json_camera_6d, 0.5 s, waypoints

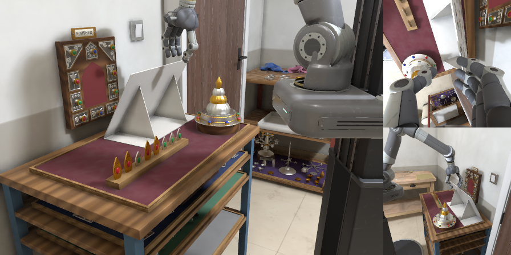R -47 -286 1289, -16 86 48, -69 -45 57, 42, tips 0 -36 176, 30 29 178, 0 29 178, -30 30 178. Base. Camera 486, 0 -94 -34
{"arm": {"position": [-0.047, -0.286, 1.289], "rotation": [-0.707, 0.239, -0.665, -0.688, -0.450, 0.570], "gripper": 0.042, "thumb": [0.000, -0.036, 0.176], "index": [0.030, 0.029, 0.178], "middle": [0.000, 0.029, 0.178], "ring": [-0.030, 0.030, 0.178]}, "base": [0.000, 0.000, 0.000]}

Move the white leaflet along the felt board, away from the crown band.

{"arm": {"position": [-0.092, -0.283, 1.285], "rotation": [-0.481, 0.293, -0.827, -0.847, -0.399, 0.351], "gripper": 0.040, "thumb": [0.000, -0.032, 0.176], "index": [0.030, 0.030, 0.178], "middle": [0.000, 0.030, 0.178], "ring": [-0.030, 0.031, 0.178]}, "base": [0.000, 0.000, 0.000]}
